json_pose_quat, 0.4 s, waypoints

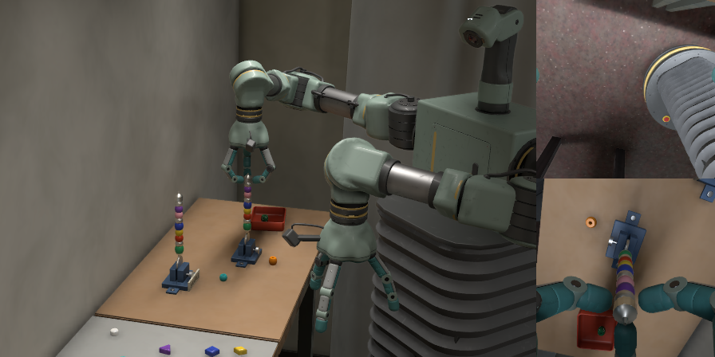R 339 -430 194, 0 0 -100, 55 -83 0, 24, tips 0 -20 132, 17 10 132, -17 10 132. L 495 170 202, 0 0 -100, 0 -100 0, 142, tips 0 82 147, 71 -41 147, -71 -41 147. Base. Camera 1225 1135 844, -49 -81 -34, -86 51 2
{"right": {"position": [0.339, -0.430, 0.194], "rotation": [0.000, 0.958, 0.288, 0.001], "gripper": 0.024, "thumb": [0.000, -0.020, 0.132], "index": [0.017, 0.010, 0.132], "middle": [-0.017, 0.010, 0.132]}, "left": {"position": [0.495, 0.170, 0.202], "rotation": [0.001, -1.000, 0.000, 0.001], "gripper": 0.142, "thumb": [0.000, 0.082, 0.147], "index": [0.071, -0.041, 0.147], "middle": [-0.071, -0.041, 0.147]}, "base": [0.000, 0.000, 0.000]}

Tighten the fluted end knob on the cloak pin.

{"right": {"position": [0.338, -0.430, 0.194], "rotation": [-0.001, 0.842, 0.539, 0.000], "thumb": [0.000, -0.019, 0.132], "index": [0.017, 0.009, 0.132]}, "left": {"rotation": [0.000, -1.000, 0.000, 0.001]}}
